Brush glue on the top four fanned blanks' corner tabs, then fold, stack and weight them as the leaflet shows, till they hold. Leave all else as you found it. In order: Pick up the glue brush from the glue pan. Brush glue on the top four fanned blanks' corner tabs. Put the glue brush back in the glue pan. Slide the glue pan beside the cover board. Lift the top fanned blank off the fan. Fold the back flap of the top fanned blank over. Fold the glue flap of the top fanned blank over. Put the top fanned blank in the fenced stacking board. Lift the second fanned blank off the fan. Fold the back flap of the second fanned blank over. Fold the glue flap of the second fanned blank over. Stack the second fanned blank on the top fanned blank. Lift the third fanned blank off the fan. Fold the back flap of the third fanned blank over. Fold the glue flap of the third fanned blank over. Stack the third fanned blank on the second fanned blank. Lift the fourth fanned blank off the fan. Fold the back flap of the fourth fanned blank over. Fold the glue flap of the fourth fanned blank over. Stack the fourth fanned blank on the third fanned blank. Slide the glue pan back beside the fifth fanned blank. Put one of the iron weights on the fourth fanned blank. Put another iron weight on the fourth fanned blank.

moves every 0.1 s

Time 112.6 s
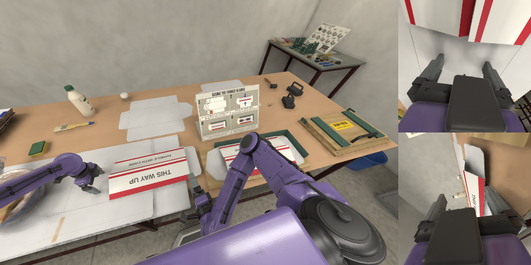C550 R486657312459520589505598480094e547604324 L366674316500600500525500403094e365574245 E483550

hold
hold
hold
R496509511e504501500
R494518520e504501500
R492522529
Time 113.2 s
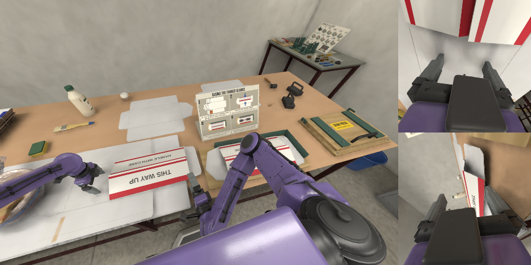C550 R485659315459520589505598481094e548604324 L366674316500600500525500403094e366574245 E483550

R491519531
R490512532
R491506531
R493502523
R496499513
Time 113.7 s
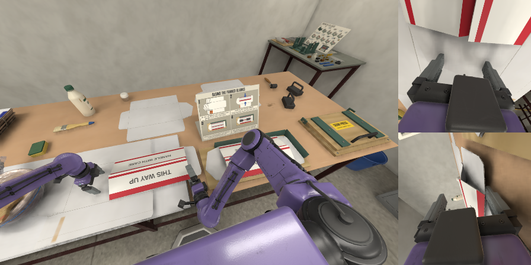C550 R482664326459520589505598481094e549601326 L366674316500600500525500403094e366574245 E483550

R494492504
R489485500
R475484496
R462489493500500500500
R451495490
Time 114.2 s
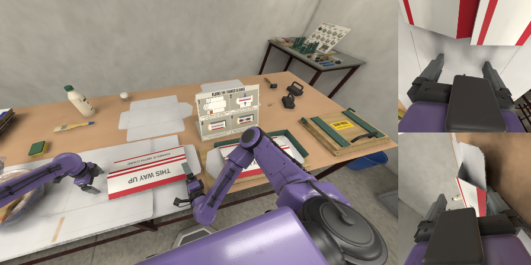C550 R476660326459520589505598480094e545599326 L366674316500600500525500403094e365574245 E483550

R446499489e465515488
R445499488e462513486
R446500488e461510485
R446499488e461509483
R448499489e466510482 L499508499
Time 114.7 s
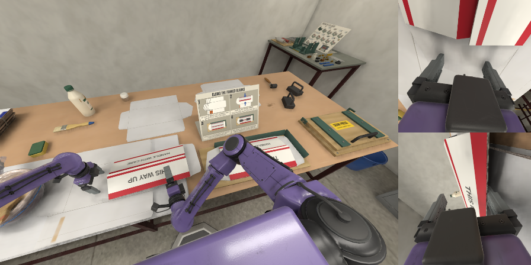C550 R455660322460520589506598480094e529604320 L366674316501600500525499403094e365574245 E483550

R462499492 L499494498
R479499496500499501460 L496479498e496493487
R493500499499500501460 L487470497e495491482
R500500499499500500460 L476469494e494495479
R502501499498500500460 L465477490
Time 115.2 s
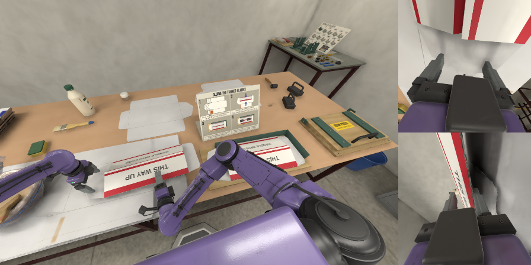C550 R446659319460521589505598480039e525606316 L364666314500600500525500403094e365572240 E483550

R501501499497500499470 L456485488
R500503500495500499500 L450490488
R500502500494500499500 L448492488
R501502500494500499497 L449491488
R501502500495500499500 L450491487
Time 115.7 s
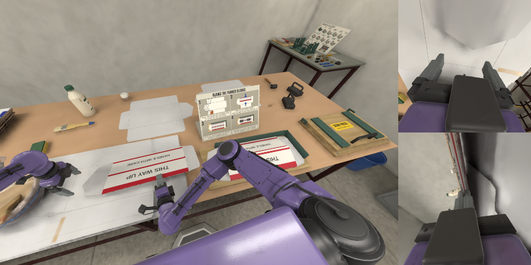C550 R446661319460527588507596474003e527607317 L344662309501600500525500403094e364573235 E483550

L450491486
R500500500 L449491487
L449492487
R500500500500500500495 L452492488e501507509
L466494491
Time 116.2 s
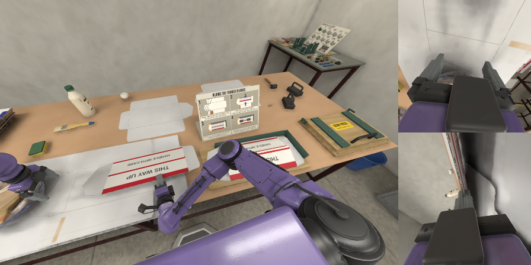C550 R446661319460529587507595471002e527607317 L323658304501600500525500403094e364574237 E483550

R501499500
hold
R501498500
hold
R500499500
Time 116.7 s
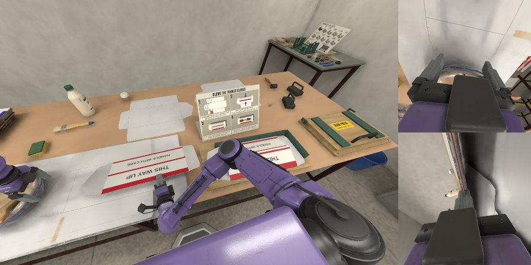C550 R446660319460530587508595471002e527606318 L318657303500600500525500403094e364574238 E483550

L500500500
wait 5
R502499499
hold
hold
hold
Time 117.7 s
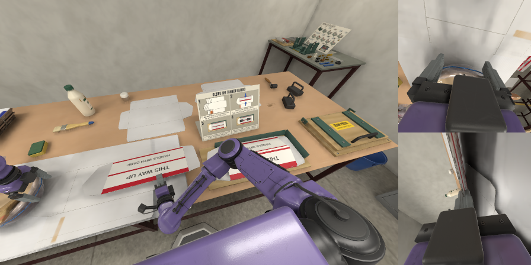C550 R447660319460530587508595471002e527606318 L318657303500600500525500403094e364574238 E483550

hold
R502492502506500502500
R506485505511500503500
R514480509515500504500
R524482511513500503500
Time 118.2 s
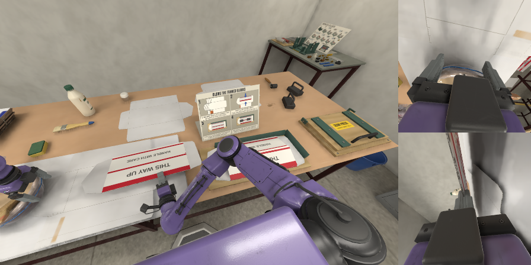C550 R449655321459518590505598482002e526603319 L318657303500600500525500403094e364574238 E483550

R541486514510501502500e517481515
R558491517
R571495519503502501500
R576497520502502501500
R578497520
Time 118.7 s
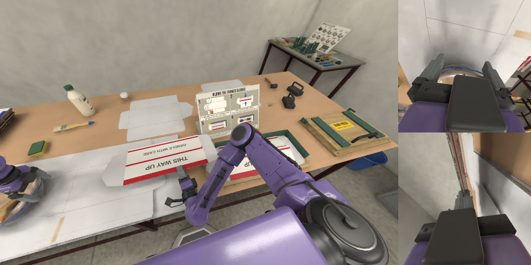C550 R474652327460512591503599489002e537594326 L318657303500600500525500403094e364574238 E483550

R578497520501503500500e549478511
R578497520501503500500e553478508
R578498519
R577498517501502501500
R576498514501502501500
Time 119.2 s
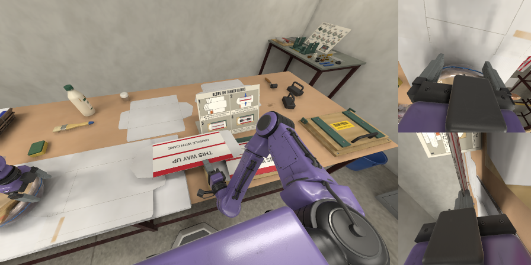C550 R506651335461511592502599489002e559583329 L318657302500600500525500403094e364574238 E483550

R575498509
R575498506501502500500e542480492
R574499501501502500500e549484487
R573499498e552487483
R572500494
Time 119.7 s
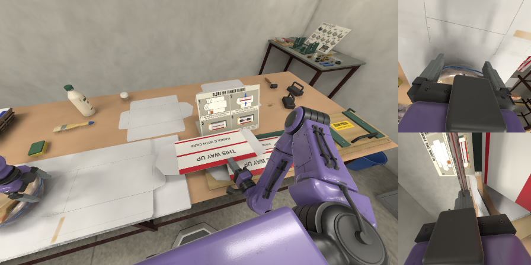C550 R536650336462510592502599490002e578575326 L318657302500600500525500403094e364574238 E483550

R571500491
R570500489
R570500489
R570500490
R571500489e531492478
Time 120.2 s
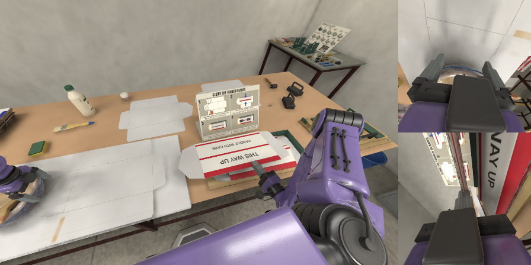C550 R565651332462510592502599490002e592570319 L318657303500600500525500403094e364574238 E483550

R571500489
R567500489
R548500492
hold
hold
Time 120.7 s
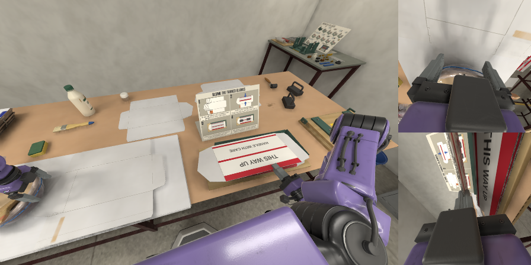C550 R586650329463510592502599490002e601568312 L318656303500600500525500403094e364574238 E483550

hold
hold
hold
R512504509500501500500e500498501
R524508518498502499500e497500503
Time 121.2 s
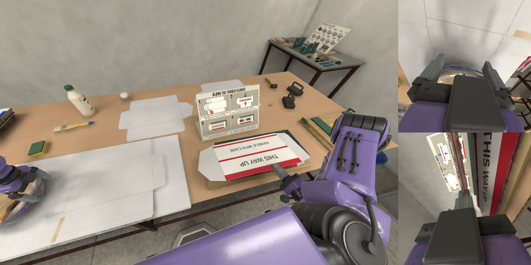C550 R588651330464510593502599490002e601569312 L318657303500600500525500403094e364574238 E483550

R530514524497502499500e491507508
R528519523496502499500e487511512
R521523518495501499500e485518513
R514525513495501499500e489519510
R508524509
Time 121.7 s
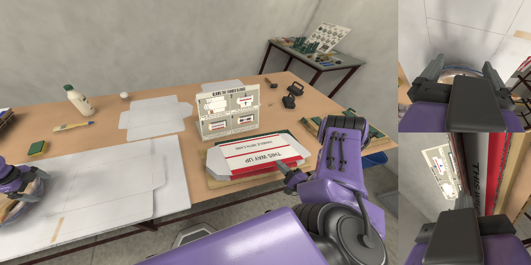C550 R597659338465517592504599484002e597573316 L318656302500600500525500403094e364574238 E483550

R505520506
R503512503
R502506501499500499518
hold
hold
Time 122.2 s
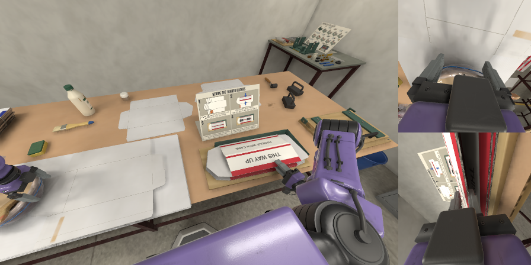C550 R598663339466518592504598483020e596577316 L318656303500600500525500403094e364574238 E483550

hold
R499500500499500500510
R499501502493500499500
R499502504486500497510
R498503506480500496500
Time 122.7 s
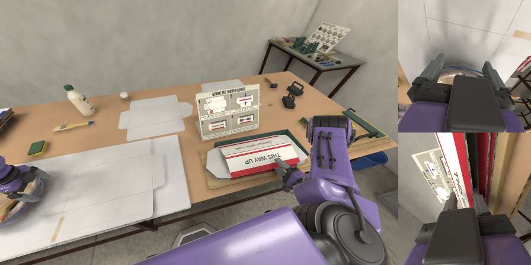C550 R598664340466527590506596473040e591576319 L318656303500600500525500403094e364574238 E483550

R498502507478500495510
R498502507477500495500
R499502505479500495500
R501501497485500496500
R503500488
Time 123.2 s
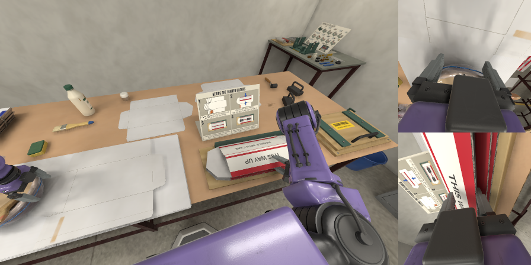C550 R598664341468554578512584447050e570572328 L318656303500600500525500403094e364574238 E483550

R503496479
R502490476
R497478476
R492468480
R492472487
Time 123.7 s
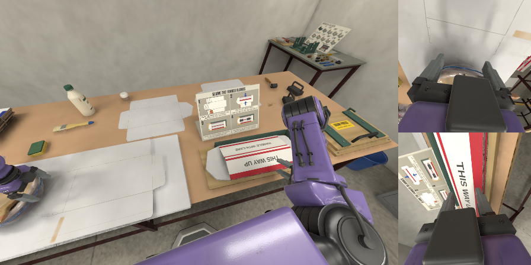C550 R597657331469555578513583446050e572567328 L318656303500600500525500403094e364574238 E483550

hold
R498495499
hold
hold
hold
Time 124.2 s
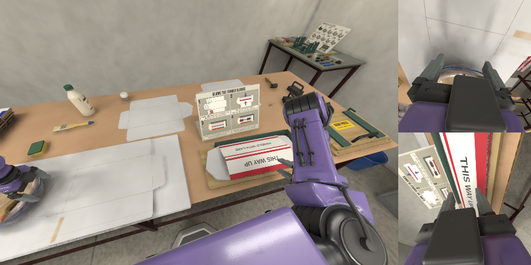C550 R596655331469555578513583446050e571564327 L318656303500600500525500403094e364574238 E483550

R476489512509492505512 L500515500
R453478524518484510524 L501530501
R434468534525477514500 L503541501500501500500
R430465536527474516512 L503542502
R429464536527474516500 L502534501
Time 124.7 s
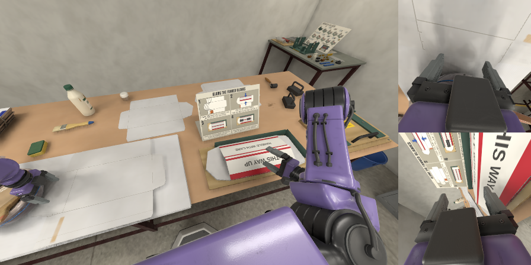C550 R576645341443527578509596473086e577556324 L319669303500600500524500403094e365578242 E483550

R429466534526474515508 L501526500
R428471533522476511500e498494500 L501518500
R426478531516478507500e478496508 L503515500
R421489530508481500500 L518515504
R416498530501484494500 L533511509
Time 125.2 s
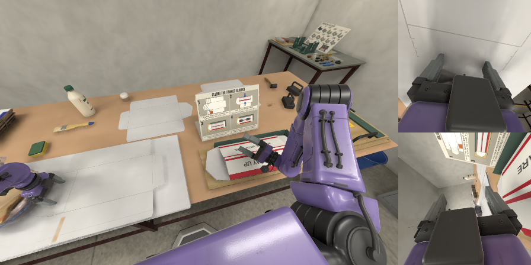C550 R545637355419502559501600499094e573554324 L321675304499600500524500403094e366582245 E483550

R415505529496487490500 L550509513e495490488
R416509528493488487500 L559508515e496491489
R418511528492489487500 L562508515
R420512529493490486500 L563508516
R423514529495490487500 L561508516
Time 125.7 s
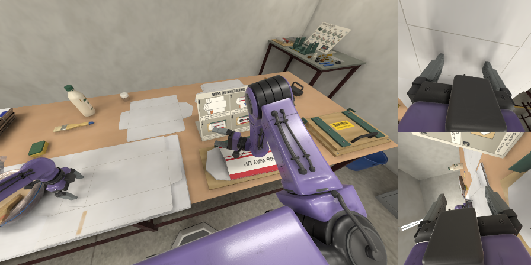C550 R512640366412521543519598492094e538551325 L344675310499600500524500403094e365577242 E483550

R426516529497489487500 L561508514500500499500
R431519529500489488500e467510491 L561508514
R437521529502489489500e480514496 L559508513e504498512
R443523529505489490500e494518503 L543508510
R447524530506488491500e495526505 L525508505
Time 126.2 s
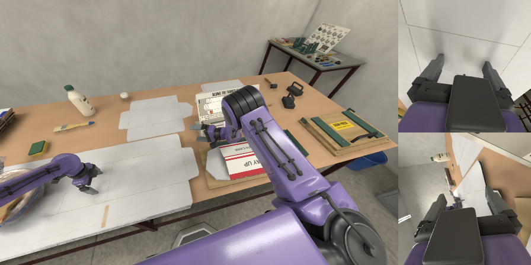C550 R485648377410534528535594499094e523556322 L365675315499600500525500403094e366574245 E483550

R448525530507487491500e493534505
R451525528507488492500e489539502
R464518520505492494500
hold
hold
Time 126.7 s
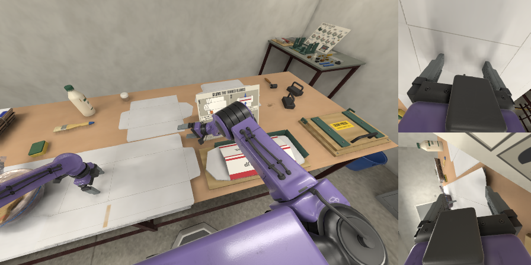C550 R470655386410539519542590511094e520568323 L366675316500600500525500403094e366574246 E483550

hold
hold
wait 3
R499502503
hold
R499503503
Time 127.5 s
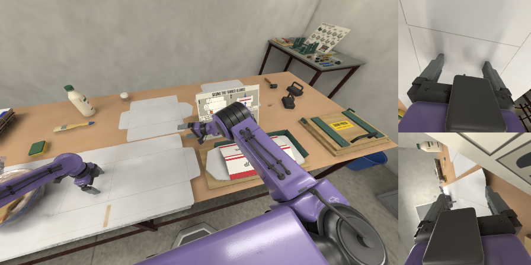C550 R470656386410540519542590511094e520569323 L366675316500600500525500403094e366574246 E483550

hold
hold
hold
R492514500
R484526499
R478530497
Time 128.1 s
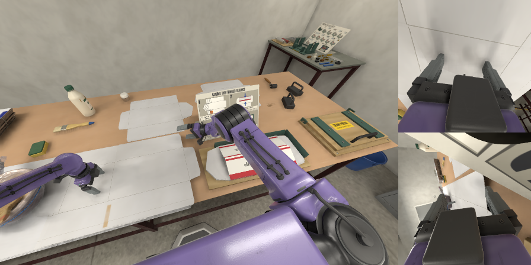C550 R468659386410540519542590511094e520572323 L366675316500600500525500403094e366574246 E483550

R477523497e500520500
R476512496e502509501
R477505496
R483502497500500499500
R489499498
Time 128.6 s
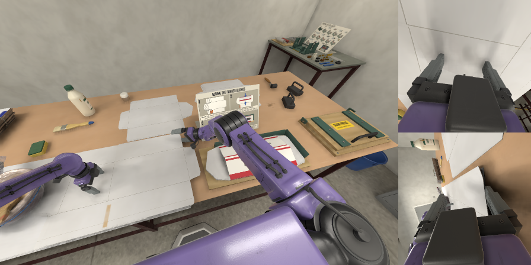C550 R459664384410540519542590511094e519577323 L366674316500600500525500403094e366574246 E483550

R490489497499499501500
R489477495498497504500e503483501
R489465490496495508500e508476503
R492460483494492510500
R497460475493489512500
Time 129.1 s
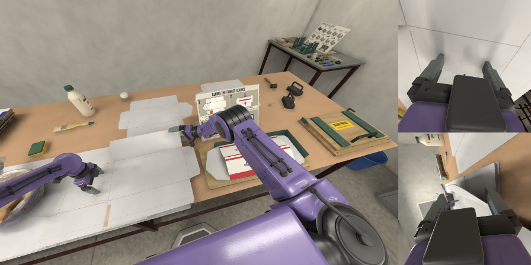C550 R456655381408535514537592510094e520570323 L366674315499600500525500403094e365574245 E483550

R502465467492488512500
R508475460493488511500
R511486456494489509500
R512500455495491507500
R511511456497493505500
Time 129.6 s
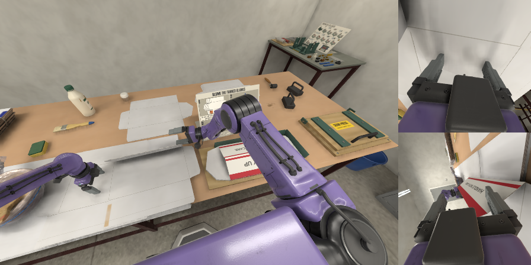C550 R459646365403523497522597506094e524562324 L366675316500600500525500403094e366574246 E483550

R509522460
R507529465
R505533473499499500500
R503533481
R501524489
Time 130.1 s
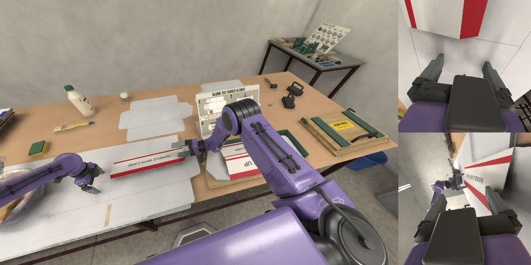C550 R463656351402520493520598506094e525568325 L366675316500600500525500403094e366574246 E483550

R502512494
R513495493
R526483488
R536479478501502499500
R538482468501505499500
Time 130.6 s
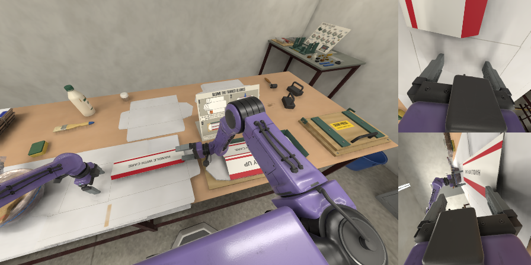C550 R470655347402521494520598506094e528564326 L366675316500600500525500403094e366574246 E483550

R537491454502509499500
R534498445503512499500
R533504437504514499500
R532506436504514498500
R528510437503513498500
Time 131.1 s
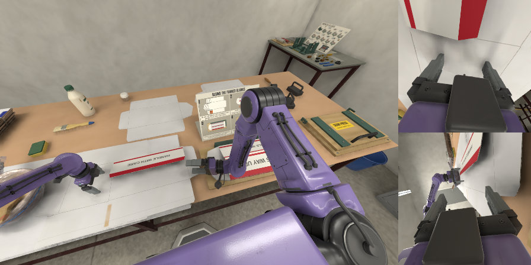C550 R485654324403522512523597507094e539558328 L366675316500600500525500403094e366574246 E483550

R522515442502510499500
R512522448501506499500
R504526457
R492523469
R483517481500500500500
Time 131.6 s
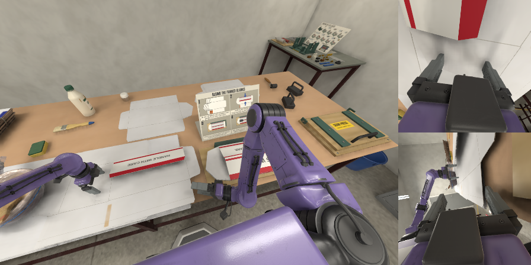C550 R490662303405523521525597507094e546575331 L366675316500600500525500403094e366574246 E483550

R476509490
R475504493
R481502496
R489499498
R490489500
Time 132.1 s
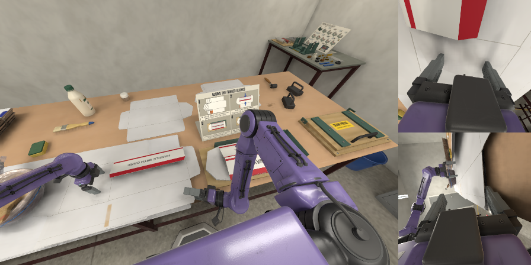C550 R482664300405523521525597507094e542579330 L366675316500600500525500403094e366574246 E483550

R488477502
R483467507499500501500
R482463513499500502500
R483464523499500503500
R485468532500499503500
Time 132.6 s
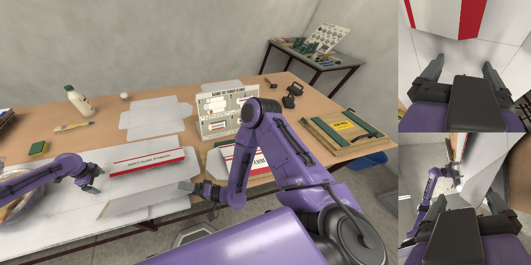C550 R477652303405522521524597506094e540566329 L366675316500600500525500403094e366574246 E483550

R486476540500500503500
R486485544500500503500
R486497546
R486507546
R486519543
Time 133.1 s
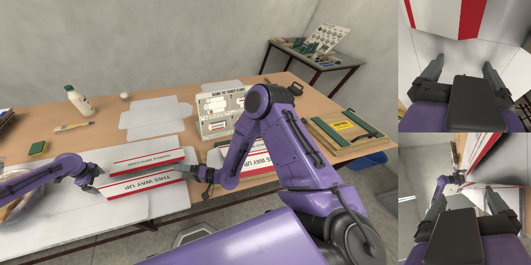C550 R471646320404518521520598506094e539556327 L366675316500600500525500403094e366574246 E483550

R487527538
R490533530
R493534522
R496525513
R499512505
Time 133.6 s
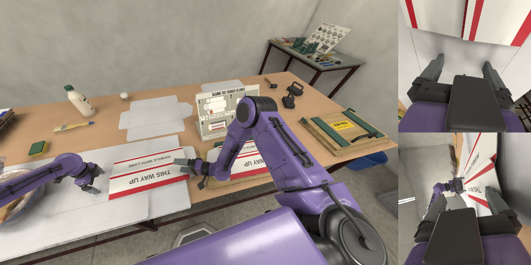C550 R468658332404518521520598506094e536566328 L366675316500600500525500403094e366574246 E483550

R505494494501506500500
R512482483502513500500
R516478476502519501500
R517481476500523501500e515505503
R516491479498526502500
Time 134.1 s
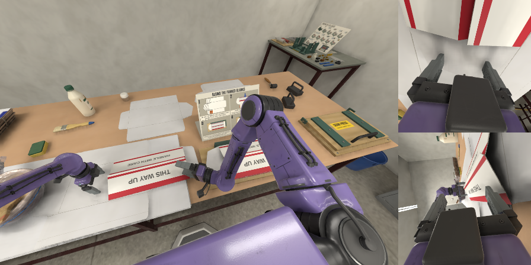C550 R472653326409517538520598504094e541565329 L366675316500600500525500403094e366574246 E483550

R516500483496528503500
R516507484495530503500
R517509485495530503500
R517509485495531503500
R517509485495530503500
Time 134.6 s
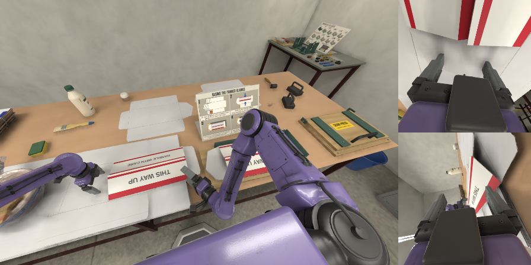C550 R479654319431517570514599491094e544582330 L366675316500600500525500403094e366574246 E483550

R517510484494531503500e498555488
R517510484494529503500e510559484
R512508488495521502500e514547486
hold
R502502500
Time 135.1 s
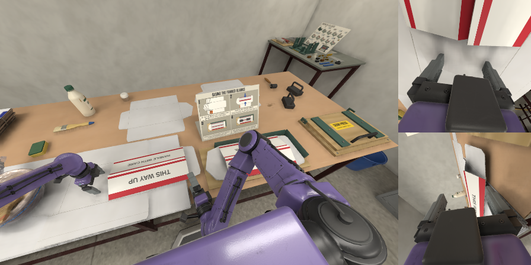C550 R486657313459521589506598480094e546603325 L366675316500600500525500403094e366574246 E483550

hold
hold
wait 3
R498500500
hold
hold
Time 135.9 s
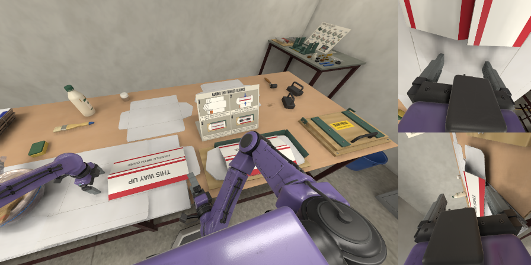C550 R486657312459521589505598480094e547603325 L366675316500600500525500403094e366574246 E483550

R498501501
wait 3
R496509511e505503499
R494517520e505502499
R492521529
R491519531
